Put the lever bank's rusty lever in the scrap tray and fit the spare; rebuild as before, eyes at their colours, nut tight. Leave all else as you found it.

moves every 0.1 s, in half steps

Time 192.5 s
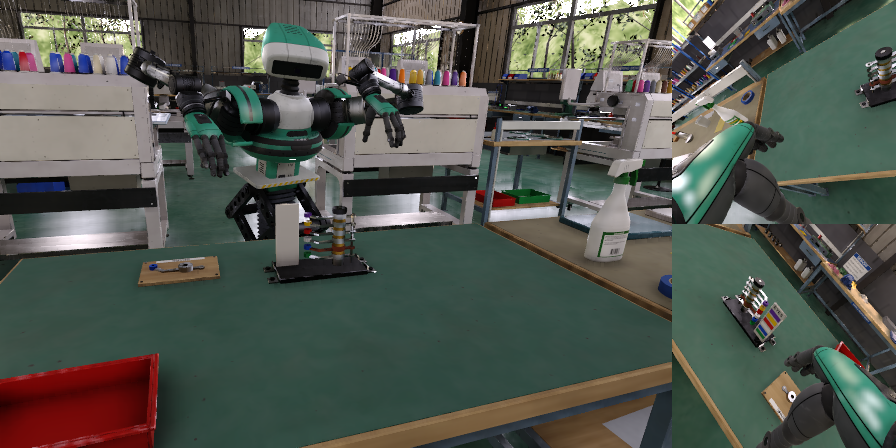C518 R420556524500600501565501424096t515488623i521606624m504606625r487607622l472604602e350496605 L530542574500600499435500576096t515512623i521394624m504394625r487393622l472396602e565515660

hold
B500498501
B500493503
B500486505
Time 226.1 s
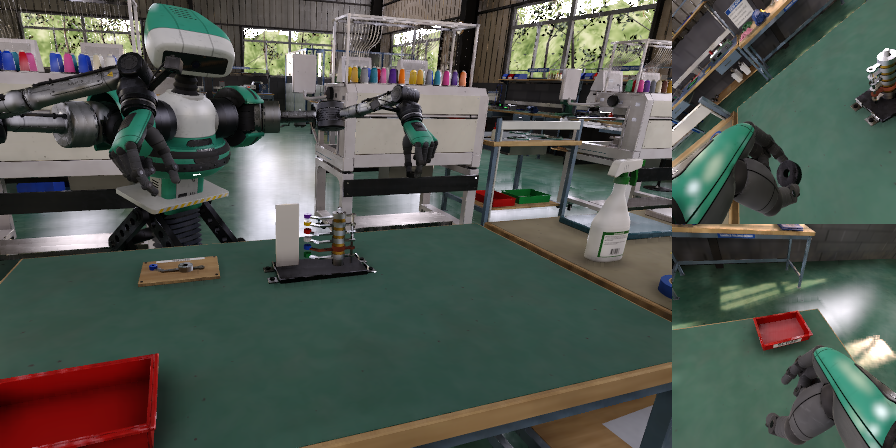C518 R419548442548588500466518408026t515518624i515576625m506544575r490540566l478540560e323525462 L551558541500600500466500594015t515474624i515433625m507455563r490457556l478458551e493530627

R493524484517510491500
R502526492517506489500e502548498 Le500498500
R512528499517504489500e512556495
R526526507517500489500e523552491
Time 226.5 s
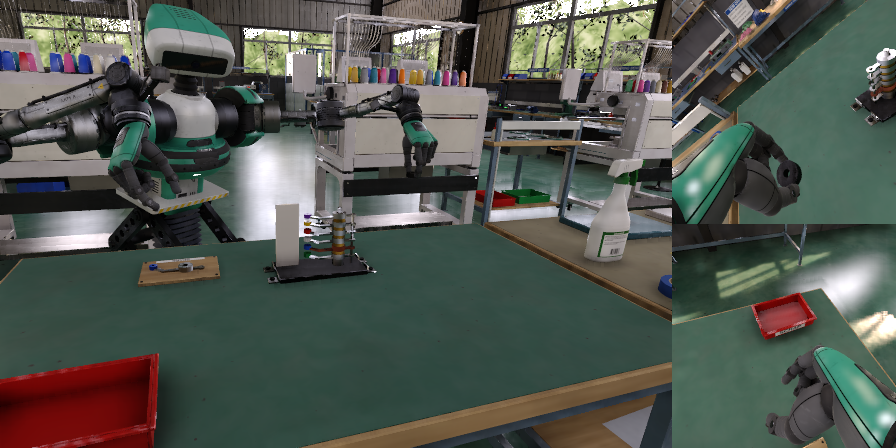C518 R421553441555583509464533413026t515518624i515576625m506544575r490540566l478540560e323535462 L551558541500600500466500594015t515474624i515433625m507455563r490457556l478458551e493529627

R535526514515496491500e529544490
R543522522514494493500e535540488 L500500500
R552516529512490493500e543534486
R560510535510488495500e553526483
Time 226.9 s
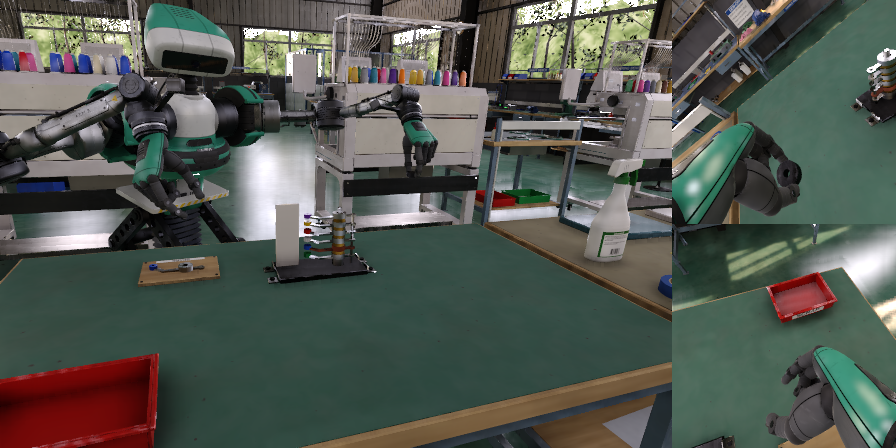C518 R431558447558579521472543414026t515518624i515576625m506544575r490540566l478540560e331544459 L551558541500600500466500594015t515474624i515433625m507455563r490457556l478458551e493529627

R564508544508486496500e559520483
R565502548504484498500e561512483 Lt500485496i502512497
R565496550500482498500e561500485
R565492554498480500500e563494485
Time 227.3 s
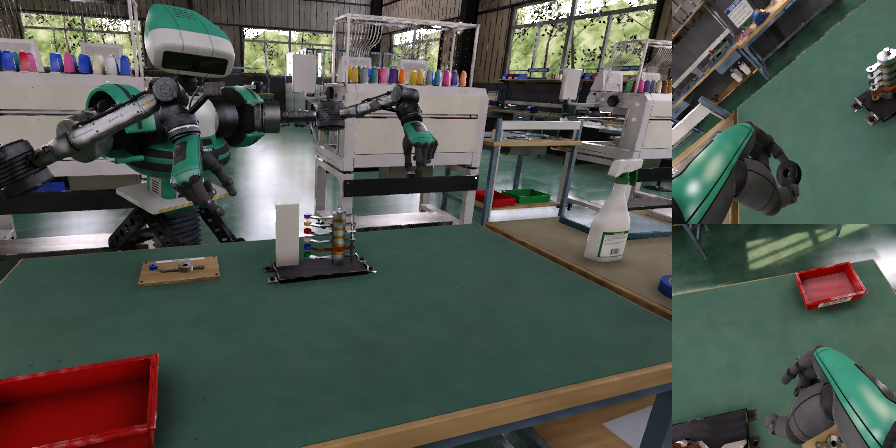C518 R445558458556578530483545413026t515518624i515576625m506544575r490540566l478540560e345547456 L551558541500600500466500594015t514474624i515433625m507455563r490457556l478458551e493529627

R561486555496480502500e565484488
R557488555492482504500e563476489
R551486553490482503500e558470493
R547484549488484503500e554464495
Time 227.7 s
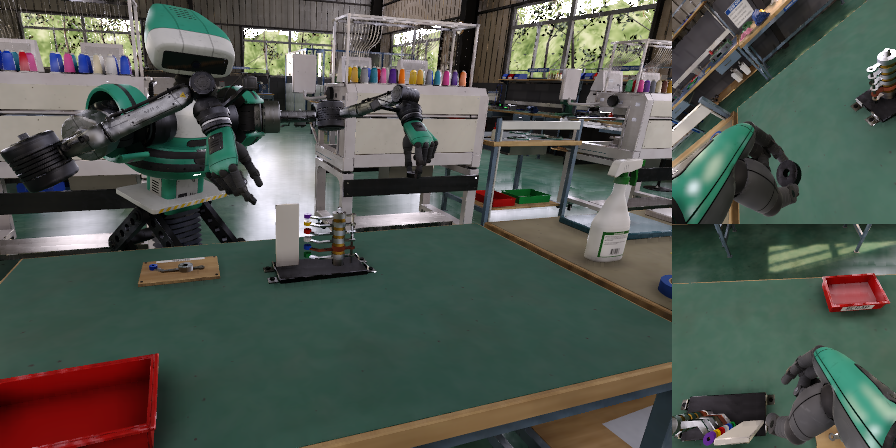C518 R457555470549581532494539408026t515518624i515576625m506544575r490540566l478540560e359542454 L551558541500600500466500594015t514474624i515433625m507455563r490457556l478458551e493529627

R542484544484484505500e554458499
R536484540482486505500e548456501
R530484536482488505500e540456502 Lt502486496i502513497
R524486529482490505500e538454506
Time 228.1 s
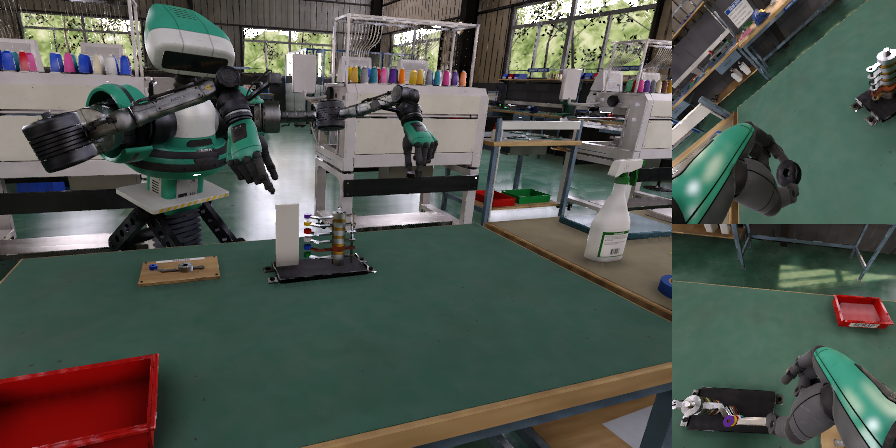C518 R464552478543587525502526403026t515518624i515576625m506544575r490540566l478540560e369533454 L551558541500600500466500594015t514473624i515432625m507455563r490457556l478458551e493529627

R521484523482492505500e534452508
R517486517482494505500e526454507
R513488513482496505500e524456509
R512488509482498505500e522464509
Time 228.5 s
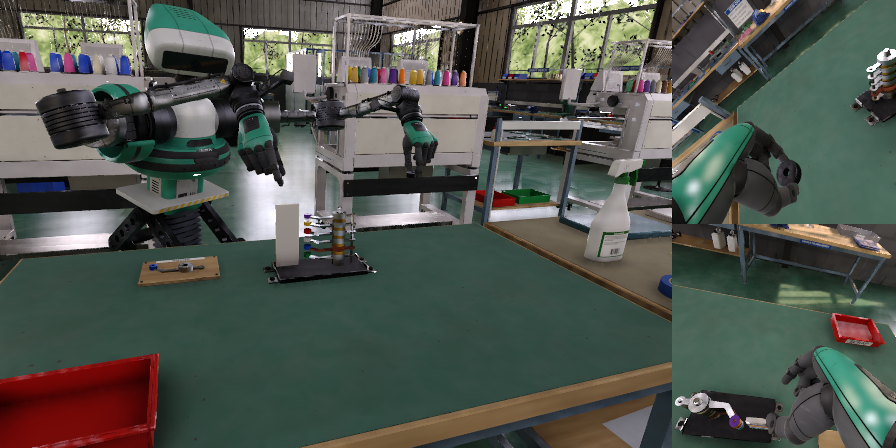C518 R468549481539591513505512401026t515518624i515576625m506544575r490540566l478540560e376523456 L551558541500600500466500594015t515473624i516432625m507455563r490457556l478458551e493529627

R508488506484498505500e518468509
R506490504488498503500e512470509
R504490502490498501500e508472508
R502492500490500501500e506478506
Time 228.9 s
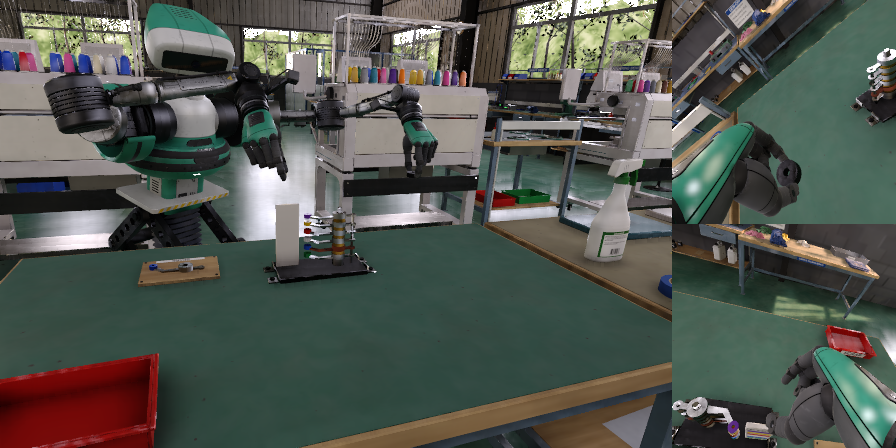C518 R469548481537593505506503400026t515518624i515576625m506544575r490540566l478540560e378516458 L551558541500600500466500594015t515473624i516432625m507455563r490457556l478458551e493529627

R502496500492500502500e506488504
Re506492504
R500498500
hold
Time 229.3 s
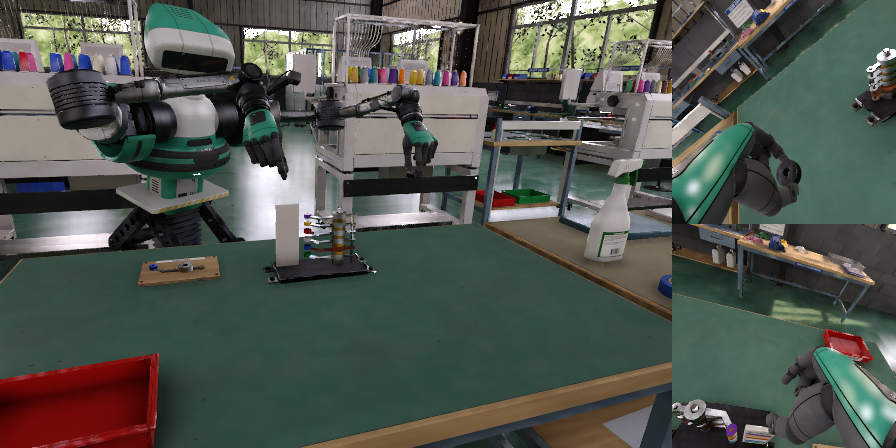C518 R469547481536593502506500400026t515518624i515576625m506544575r490540566l478540560e379514459 L551558541500600500466500594015t515473624i516432625m507455563r490457556l478458551e493529627

hold
hold
R530512510
R561526519 Lt502487497
R581536526
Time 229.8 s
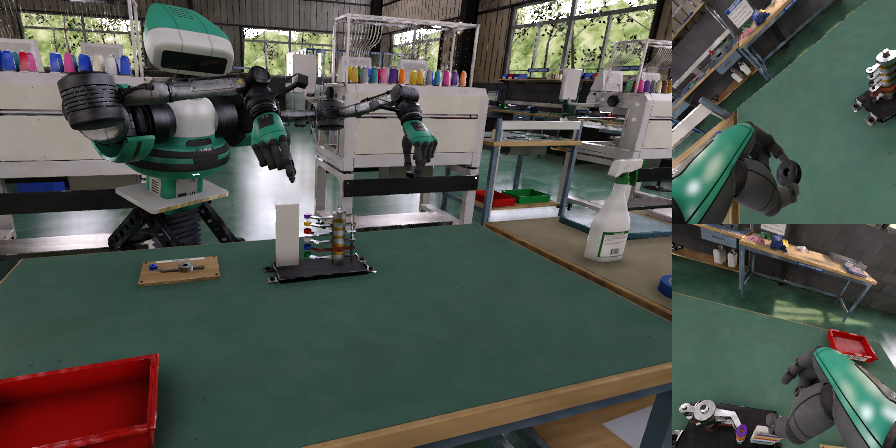C518 R475550483536593503506500400026t515518624i515576625m506544575r490540566l478540560e385515461 L550558541500600500466500594015t515473624i516432625m507455563r490457556l478458551e493529627

R587538529498500500500
R587538529e578510542
R583538527e572506546
R565542522500500500500
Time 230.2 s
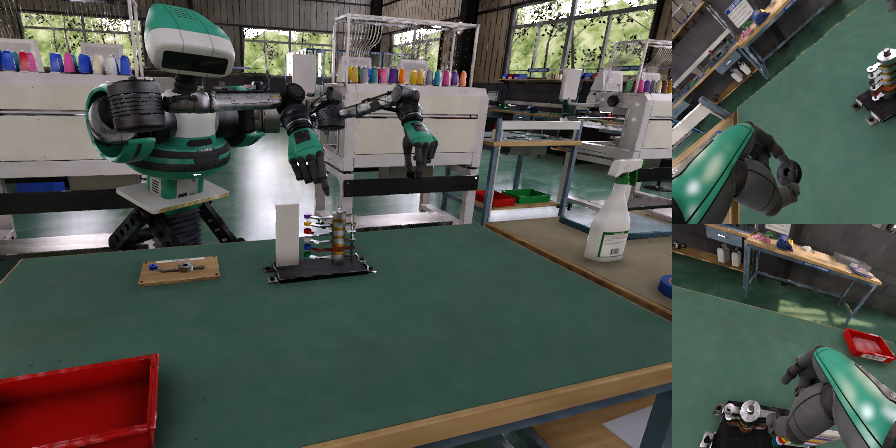C518 R494558489535594502507500400026t515518624i515576625m506544575r490540566l478540560e402517470 L551558541500600500466500594015t515473624i516432625m507455563r490457556l478458551e493529627

R543542514
R520528507
R506510502
hold
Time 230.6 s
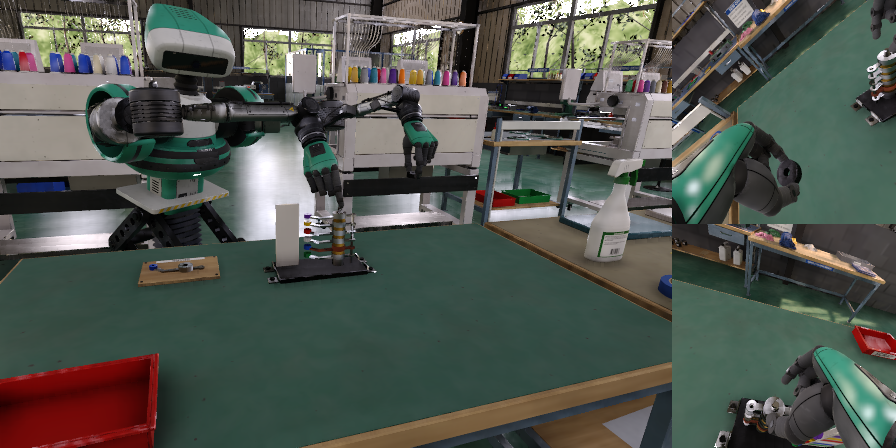C518 R500564491535594502507500400026t515518624i515576625m506544575r490540566l478540560e407520473 L551558541500600500466500594015t515473624i516432625m507455563r490457556l478458551e493529627

R498498500
hold
hold
R498524500
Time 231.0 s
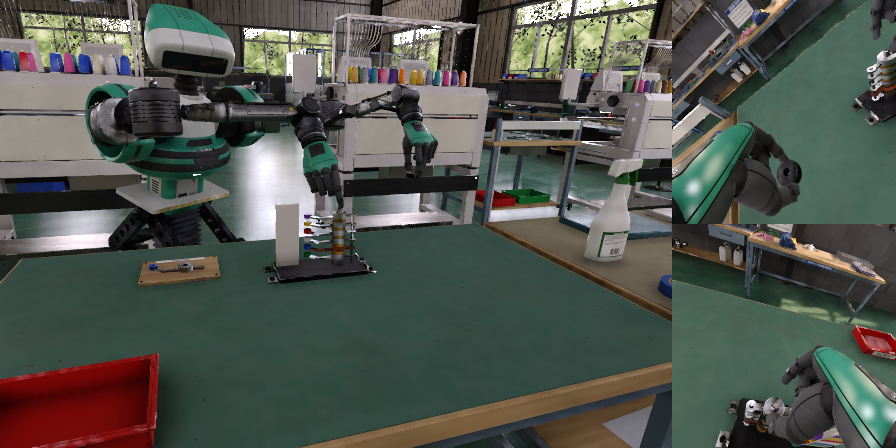C518 R500565491535594502507500400026t515518624i515576625m506544575r490540566l478540560e407520473 L551558541500600500466500594015t515473624i516432625m507455563r490457556l478458551e493529627

R496548500t500501500i500498500
R496552500t500505500i501495500m500500499l501500499
R498540500t500501500i500498500l501500500
R498524502
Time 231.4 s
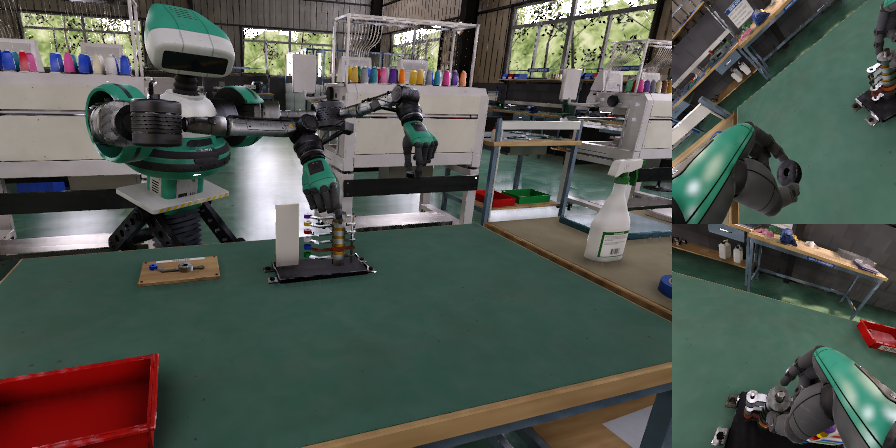C518 R499575491535594502507500400023t515520624i515573625m506544574r490540566l479540559e407525472 L551558541500600500466500594015t515473624i516432625m507455563r490457556l478458551e493529627

hold
Ri500501500m500500501
Rt500503500i500497500
Rt500505500i500495500
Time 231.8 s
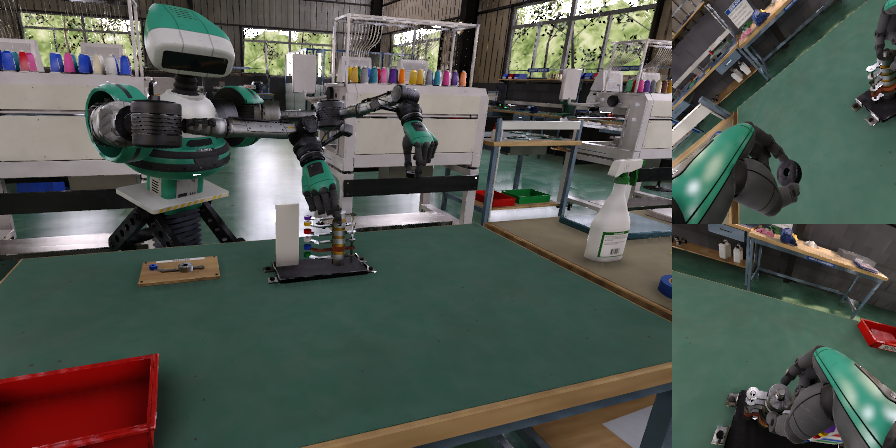C518 R499575492535594502507500400022t515521624i515572625m506543574r490540566l479540560e407525472 L551558541500600500466500594015t515473624i516432625m507455563r490457556l478458551e493529627

Rt500505500
Rt500499500i500495500
Rt500499500i500495500
Ri500495500
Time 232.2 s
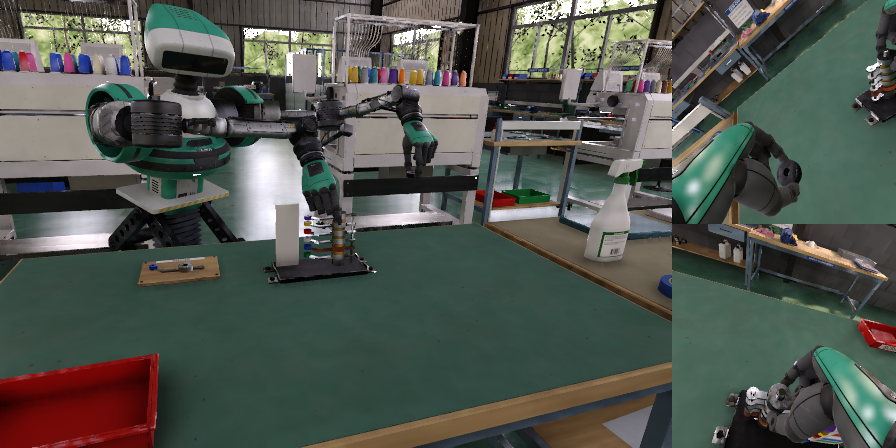C518 R499575492535594502507500400019t515521625i515566625m506543574r490540566l479540560e407525472 L551558541500600500466500594015t515473624i516432625m507455563r490457556l478458551e493529627

Ri500495500
Ri500495500
Ri501494500
Rt500508499i501495499m500500499
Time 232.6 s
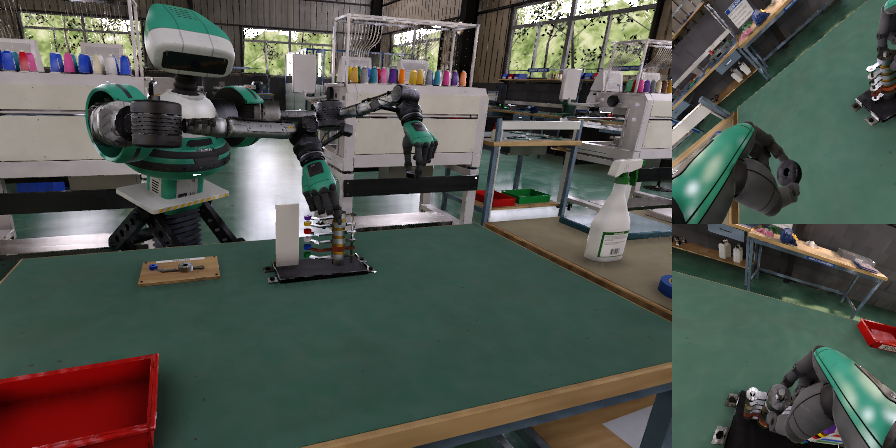C518 R499575491535594502507500400017t515521625i515562626m506544575r490540566l479540560e407525472 L551558541500600500466500594015t515473624i516432625m507455563r490457556l478458551e493529627

Rt501514497i502491496m500500497r500500497l500500497
Rt501517496i502488495
Rm500500497r500500497
Ri502487496m500500497r500500497l501500498
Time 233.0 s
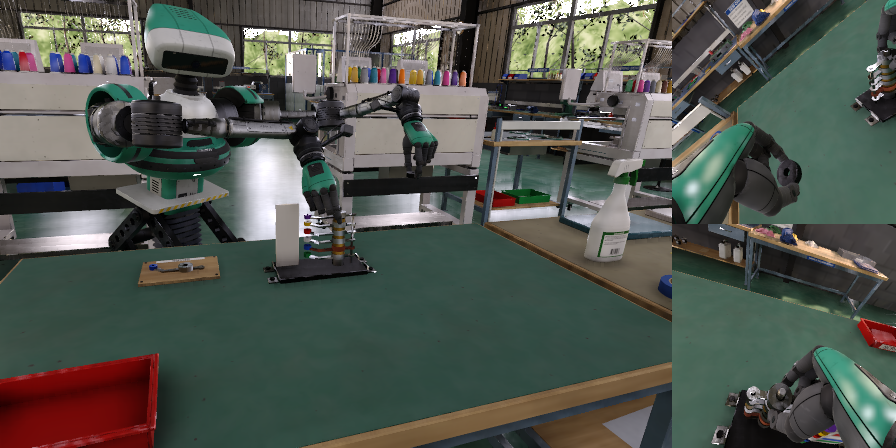C518 R499575492535594502507500400013t515524624i516561625m507544571r490540562l479540557e407525472 L551558541500600500466500594015t515473624i516432625m507455563r490457556l478458551e493529627

Rm500500497l501501498
Rm500500497r500500497l501501498
Rm500500497r500500497l500500498
hold
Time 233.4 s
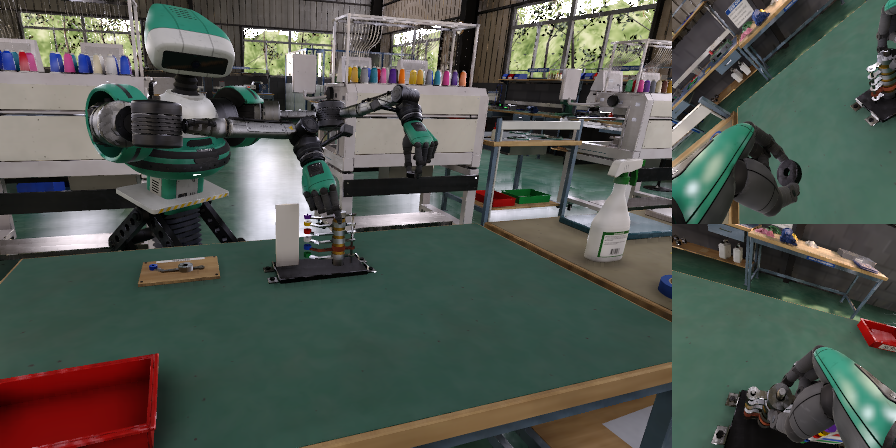C518 R499575492535594502507500400013t515524624i516561625m507544567r490540559l479540554e407525472 L551558541500600500466500594015t515473624i516432625m507455563r490457556l478458551e493529627

Rm500500497r500501498l500500498
R498496498
R498494498m500500497r500501498l500501498
hold
Rt502517496i502486495m500501498r499501499l500501499
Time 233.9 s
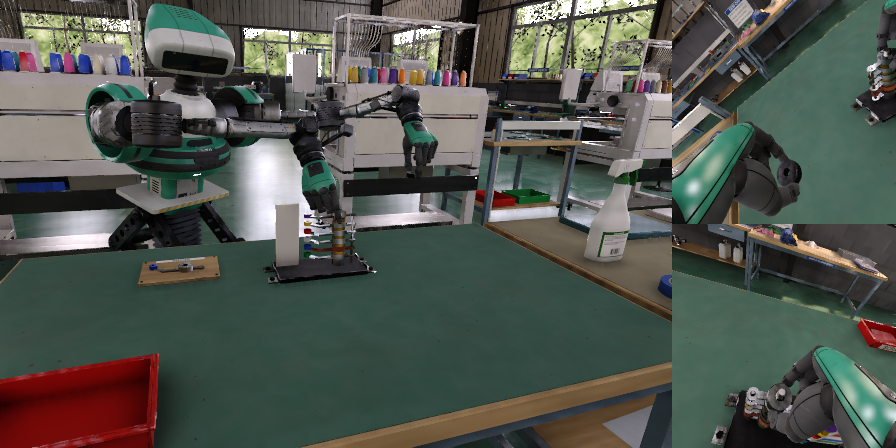C518 R499575492535594502507500400014t515523624i516560625m507544564r490541557l478541551e407525472 L551558541500600500466500594015t515473624i516432625m507455563r490457556l478458551e493529627

Rr499502499
hold
R500484500
R500464500500502500500e498478502
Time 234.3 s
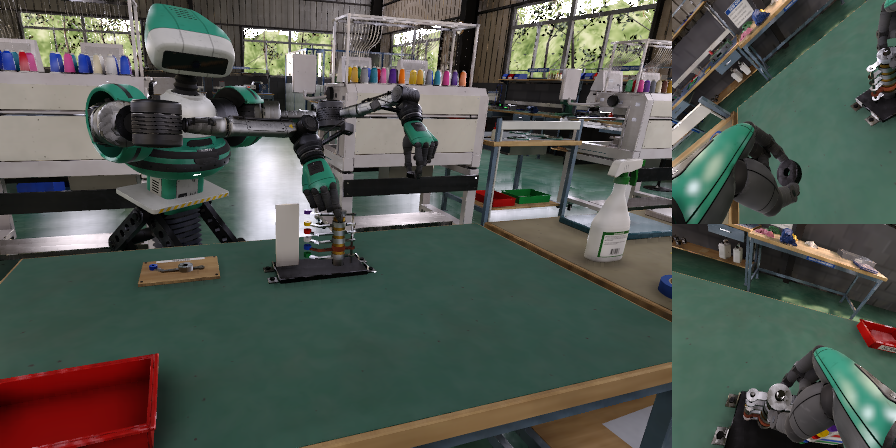C518 R499573492535594502506500400012t515524624i516559624m507545563r490543556l478542551e407525472 L551558541500600500466500594015t515473624i516432625m507455563r490457556l478458551e493529627

R500446502
R502442502500502500500t502515496
R509454515t500508498i501492498
R522474531t500505499
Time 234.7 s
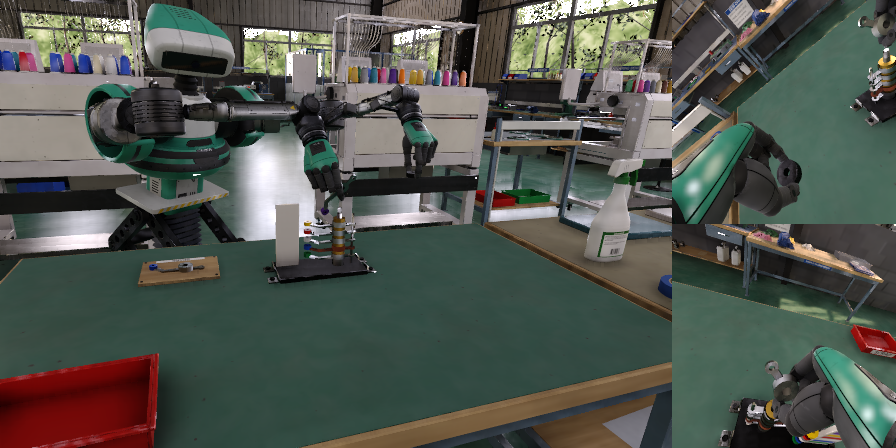C518 R501563493535594502505500400000t516537622i518549622m507545562r490543556l478542551e408520474 L551558541500600500466500594015t515473624i516432625m507455563r490457556l478458551e493529627

R535492550500500502500t500506499i501495499
R548504567500500504500t501508498i501494498e555500563
R556510577500498504500t501508498i501493498e560500577
R558510581t501508498i501492497e557506585
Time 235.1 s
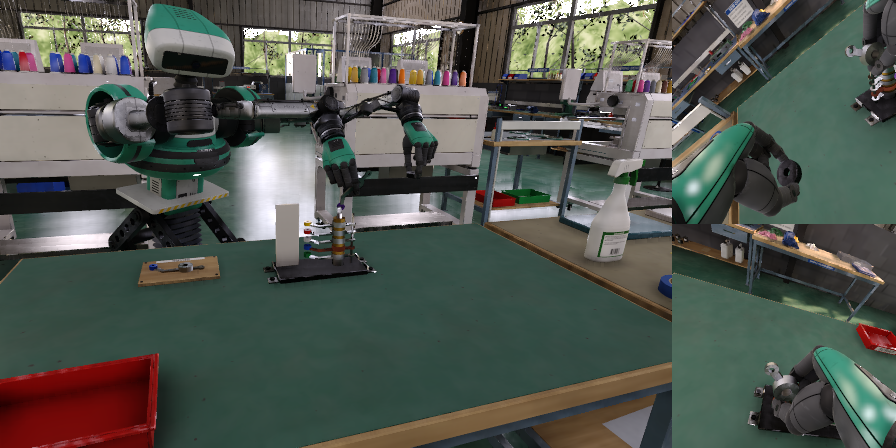C518 R511564508532595502506500400000t516537622i517549623m507545562r490543556l478542551e419520487 L551558541500600500466500594015t515473624i516432625m507455563r490457556l478458551e493529627

R556518577500498502500t500509498i501491497e553512591
R550532571500498504500t501510497
R541552558i502490497
R528574540t501511497i502490496e525556555
